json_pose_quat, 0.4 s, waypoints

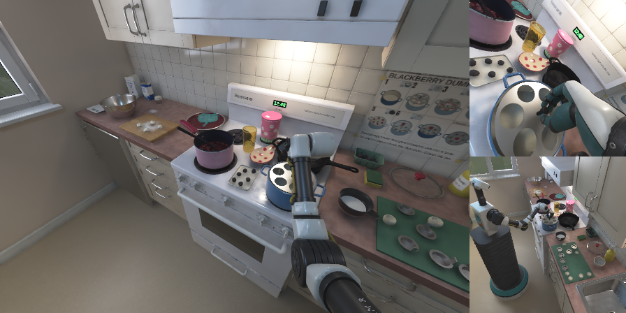R 640 -223 1061, 0 0 -100, 100 0 0, 9, tips 15 34 124, 24 59 125, 6 57 125, -10 43 56, -22 42 51. Base. Head 2 38. Camera 80 0 1564, 79 3 -62, 3 -100 0
{"arm": {"position": [0.640, -0.223, 1.061], "rotation": [0.001, 0.709, 0.705, -0.002], "gripper": 0.009, "thumb": [0.015, 0.034, 0.124], "index": [0.024, 0.059, 0.125], "middle": [0.006, 0.057, 0.125], "ring": [-0.010, 0.043, 0.056], "little": [-0.022, 0.042, 0.051]}, "base": [0.000, 0.000, 0.000], "head": [0.034, 0.664]}

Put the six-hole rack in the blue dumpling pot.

{"arm": {"position": [0.640, -0.224, 1.021], "rotation": [-0.003, 0.710, 0.704, 0.002], "gripper": 0.000, "thumb": [0.016, 0.046, 0.120], "index": [0.022, 0.052, 0.122], "middle": [0.006, 0.051, 0.122], "ring": [-0.010, 0.043, 0.055], "little": [-0.021, 0.042, 0.051]}}
